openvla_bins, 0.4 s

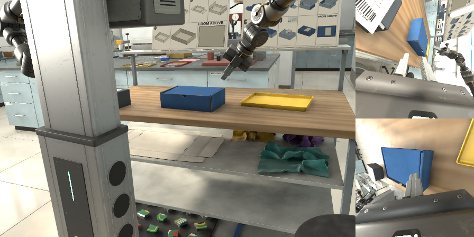R 192 -173 1216, -48 68 56, 83 56 2, 0. L -272 -142 1192, 89 21 40, 39 -79 -46, 30. Base. Camera 331, -5 -95 -29

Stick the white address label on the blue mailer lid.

134 126 123 101 154 144 0 67 137 131 52 94 90 70 128 128 128
